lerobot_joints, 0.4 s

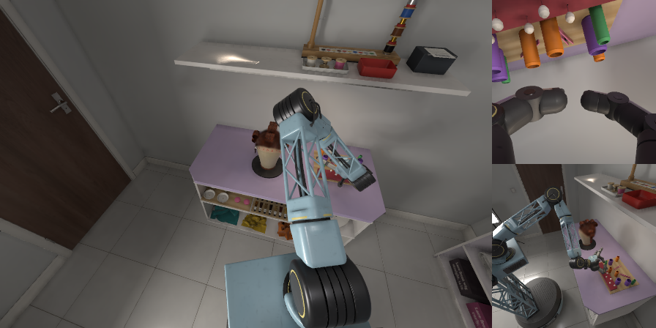R joints 3 68 -53 121 -31 -73 -21, 650 -463 144, 81 -28 -52, 47 84 27, 13, tips 0 -19 157, 30 125 157, 0 17 160, -30 124 157. Torso joints 550. Base. Camera 18 191 939, 66 -10 -74, -15 -99 0
{"j1.pos": 2.6, "j2.pos": 67.5, "j3.pos": -53.0, "j4.pos": 120.8, "j5.pos": -30.6, "j6.pos": -73.2, "j7.pos": -21.1, "grip.pos": 9, "thumb_x.pos": 0.0, "thumb_y.pos": -19.3, "thumb_z.pos": 157.5, "index_x.pos": 30.3, "index_y.pos": 124.8, "index_z.pos": 156.6, "middle_x.pos": 0.0, "middle_y.pos": 17.2, "middle_z.pos": 159.8, "ring_x.pos": -30.3, "ring_y.pos": 124.4, "ring_z.pos": 157.0, "t1.pos": 549.7, "forward.pos": 0.0, "left.pos": 0.0, "turn_left.pos": 0.0}

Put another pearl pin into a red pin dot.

{"j1.pos": 7.9, "j2.pos": 72.5, "j3.pos": -61.6, "j4.pos": 108.6, "j5.pos": -55.8, "j6.pos": -69.6, "j7.pos": -18.3, "grip.pos": 9, "thumb_x.pos": 0.0, "thumb_y.pos": -19.4, "thumb_z.pos": 157.6, "index_x.pos": 30.3, "index_y.pos": 124.7, "index_z.pos": 157.0, "middle_x.pos": 0.0, "middle_y.pos": 16.4, "middle_z.pos": 159.8, "ring_x.pos": -30.3, "ring_y.pos": 124.2, "ring_z.pos": 157.1, "t1.pos": 548.7, "forward.pos": 0.0, "left.pos": 0.0, "turn_left.pos": 0.0}
